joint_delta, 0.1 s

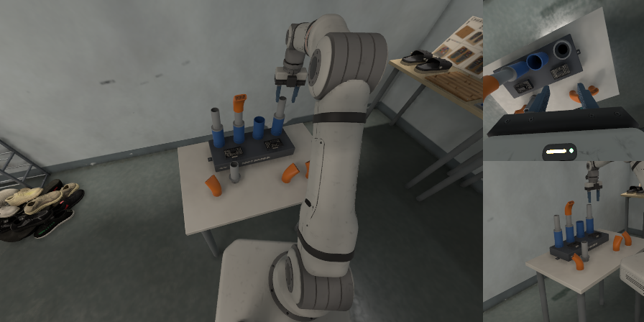R joints -1 35 73 0 73 0, 684 15 309, 0 0 -100, 2 -100 0, 55. Torso joints 448. Base. Camera -1 155 753, 62 4 -79, 6 -100 0

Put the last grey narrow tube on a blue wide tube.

R464448630500428501500 B500500500
